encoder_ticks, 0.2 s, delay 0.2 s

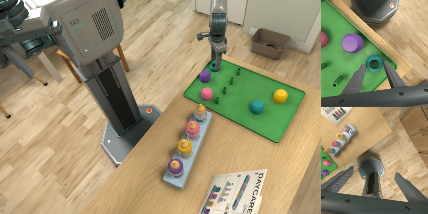R joints 134 49 -84 128 -42 100 -65, 339 -215 545, 0 0 -100, -50 -87 0, 128. L joints 79 85 -116 126 65 -62 -69, 351 473 44, 0 0 -100, -90 44 0, 56. Torso joints 856. Base. Camera 946 -227 998, -51 26 -82, 63 76 -14
3578,2604,1089,3504,1567,3191,1313,128,2949,3019,730,3484,2793,1343,1262,56,856,0,0,2048

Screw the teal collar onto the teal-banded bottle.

3578,2604,1089,3505,1567,3191,1313,128,2927,3005,721,3471,2770,1369,1277,56,856,0,0,2048
